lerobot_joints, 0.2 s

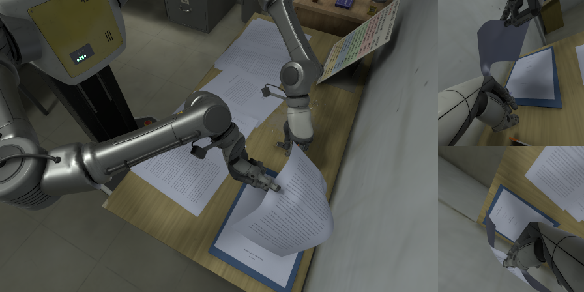R joints 80 40 -66 84 -132 70 62, 800 -72 227, 99 5 -13, -13 -1 -99, 0, tips 17 43 136, 18 56 136, 7 48 68, -11 46 60. L joints 84 47 -105 64 -46 26 144, 774 137 83, 4 -4 -100, -71 70 -5, 8, tips 17 -38 134, 25 -63 135, 7 -63 135, -11 -43 71. Torso joints 639. Base. Camera 829 -322 761, -30 43 -85, 82 57 0
{"right_j1.pos": 80.0, "right_j2.pos": 39.6, "right_j3.pos": -65.6, "right_j4.pos": 84.1, "right_j5.pos": -132.4, "right_j6.pos": 70.2, "right_j7.pos": 62.1, "right_grip.pos": 0, "right_thumb_x.pos": 17.1, "right_thumb_y.pos": 43.2, "right_thumb_z.pos": 136.1, "right_index_x.pos": 17.7, "right_index_y.pos": 56.4, "right_index_z.pos": 135.9, "right_middle_x.pos": 7.1, "right_middle_y.pos": 48.5, "right_middle_z.pos": 67.7, "right_ring_x.pos": -10.8, "right_ring_y.pos": 46.5, "right_ring_z.pos": 59.9, "left_j1.pos": 84.2, "left_j2.pos": 47.2, "left_j3.pos": -104.9, "left_j4.pos": 64.2, "left_j5.pos": -46.0, "left_j6.pos": 25.8, "left_j7.pos": 144.4, "left_grip.pos": 8, "left_thumb_x.pos": 16.5, "left_thumb_y.pos": -38.4, "left_thumb_z.pos": 134.4, "left_index_x.pos": 25.2, "left_index_y.pos": -62.9, "left_index_z.pos": 135.2, "left_middle_x.pos": 6.8, "left_middle_y.pos": -63.4, "left_middle_z.pos": 135.1, "left_ring_x.pos": -10.6, "left_ring_y.pos": -43.3, "left_ring_z.pos": 71.5, "t1.pos": 638.5, "forward.pos": 0.0, "left.pos": 0.0, "turn_left.pos": 0.0}

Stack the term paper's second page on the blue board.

{"right_j1.pos": 78.1, "right_j2.pos": 38.8, "right_j3.pos": -66.7, "right_j4.pos": 84.9, "right_j5.pos": -139.9, "right_j6.pos": 67.0, "right_j7.pos": 66.0, "right_grip.pos": 0, "right_thumb_x.pos": 19.9, "right_thumb_y.pos": 64.1, "right_thumb_z.pos": 128.4, "right_index_x.pos": 21.3, "right_index_y.pos": 37.6, "right_index_z.pos": 128.3, "right_middle_x.pos": 7.1, "right_middle_y.pos": 48.5, "right_middle_z.pos": 68.1, "right_ring_x.pos": -10.8, "right_ring_y.pos": 46.5, "right_ring_z.pos": 59.8, "left_j1.pos": 84.2, "left_j2.pos": 47.3, "left_j3.pos": -105.0, "left_j4.pos": 64.3, "left_j5.pos": -46.1, "left_j6.pos": 25.7, "left_j7.pos": 144.5, "left_grip.pos": 9, "left_thumb_x.pos": 16.4, "left_thumb_y.pos": -38.4, "left_thumb_z.pos": 134.4, "left_index_x.pos": 25.1, "left_index_y.pos": -62.8, "left_index_z.pos": 135.2, "left_middle_x.pos": 6.8, "left_middle_y.pos": -62.8, "left_middle_z.pos": 134.5, "left_ring_x.pos": -10.6, "left_ring_y.pos": -43.3, "left_ring_z.pos": 71.6, "t1.pos": 638.7, "forward.pos": 0.1, "left.pos": 0.1, "turn_left.pos": 0.0}
